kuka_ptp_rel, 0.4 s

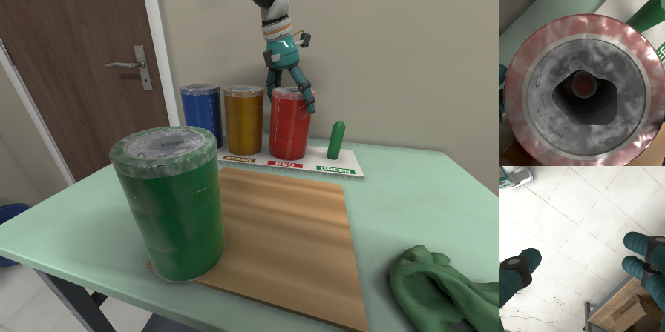R joints 70 84 -43 112 -79 101 -111, 395 -332 258, 0 0 -100, 93 -38 0, 70, tips 0 -44 146, 12 43 146, -12 43 147. L joints 88 70 -87 73 -79 58 -86, 615 369 152, 33 -10 -94, -28 -96 1, 123, tips 0 71 145, 12 -69 147, -12 -69 146. Torso joints 484. Base. Head 46 30. Camera 171 65 266, 60 62 -50, 72 -70 0

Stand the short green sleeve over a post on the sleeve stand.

R: PTP_REL {A1 -0.18, A2 -0.12, A3 -0.15, A4 -0.12, A5 -0.10, A6 -0.08, A7 -0.10}
R: GRIP(69.7)
L: PTP_REL {A1 3.93, A2 1.15, A3 -1.16, A4 0.25, A5 1.94, A6 2.91, A7 -0.31}
L: GRIP(122.0)
